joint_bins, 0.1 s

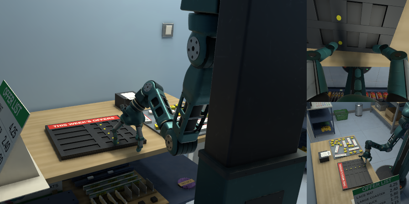R joints 1 14 107 38 -99 122, 480 62 810, 6 1 -100, -36 -93 -3, 97, tips 0 -65 152, 43 25 151, -48 28 153. Torso joints 626. Base. Camera -586 490 1377, 85 -41 -32, -42 -91 5

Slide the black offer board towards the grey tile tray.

131 125 133 129 125 127 169 128 128 128 128 128 128 128 128 128 128 128 128 128
